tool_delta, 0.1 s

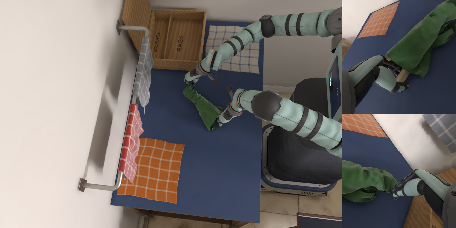R -21 1300 680, 0 100 0, -100 0 -5, 0, tips 10 33 106, 19 38 104, 5 45 107. L 124 1344 532, 13 94 32, 71 -31 63, 29, tips 13 -19 104, 18 -60 105, 3 -60 105. Base. Camera 1364, -8 92 38, 100 9 0

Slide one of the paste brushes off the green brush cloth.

R500500500500500500500t505525491i497489494m500490495 L500500500500500500491t500495500i500504500m500505500 B500500500
